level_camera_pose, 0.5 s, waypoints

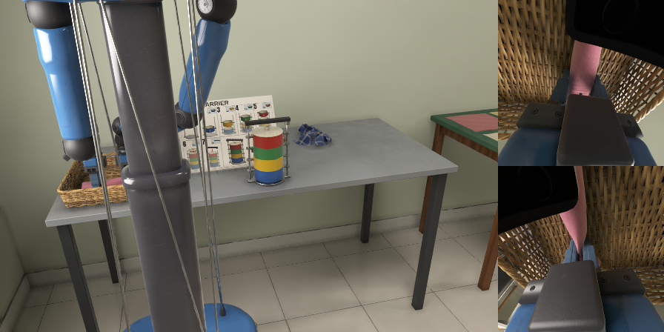R -484 683 1384, 2 99 -10, -15 11 98, 13. L -611 684 1362, 1 99 -10, 17 -10 -98, 42. Base. Camera 715, -2 42 91, 100 4 0
R379671596502599490485511598013 L347671591501599490517490402042 B500500500

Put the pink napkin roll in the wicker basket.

R379672597501600495485505599012 L347672591500600495517495402039
